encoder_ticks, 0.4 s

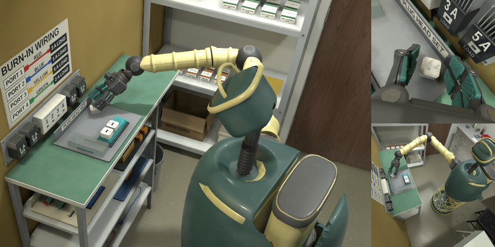R joints 109 58 65 99 -58 -35 -32, 851 -236 63, 41 62 -67, 84 -55 0, 58. Torso joints 516. Base. Camera -232 854 1203, 39 -67 -63, -82 -56 9
3285,2707,2789,3176,1389,1644,1681,58,516,0,0,2048

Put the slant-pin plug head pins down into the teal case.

3262,2706,2793,3173,1385,1656,1670,58,516,0,0,2048
